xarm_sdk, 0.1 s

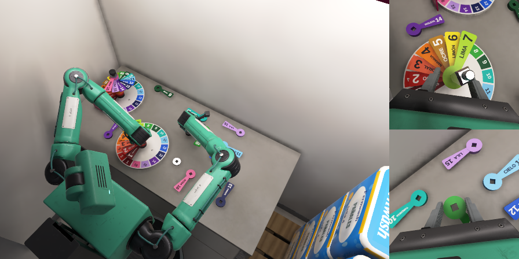R 728 -13 62, 50 -25 -83, -45 -89 0, 48. L 461 239 103, 28 47 -84, 86 -50 0, 60. Base. Camera 14 -452 1371, 43 31 -84, 58 -82 -1
right.set_servo_cartesian([727.6, -12.7, 61.7, -179.9, -33.8, -26.9])
right.set_gripper_position(373)
left.set_servo_cartesian([461.4, 238.8, 102.7, 179.9, -33.0, 59.8])
left.set_gripper_position(466)
base.move(0.0, 0.0, 0.0)

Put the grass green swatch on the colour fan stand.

right.set_servo_cartesian([705.0, 7.6, 90.4, -180.0, -33.8, -12.2])
right.set_gripper_position(326)
left.set_servo_cartesian([461.6, 238.7, 102.1, 179.8, -32.9, 59.9])
left.set_gripper_position(524)
base.move(0.0, -0.1, 0.0)
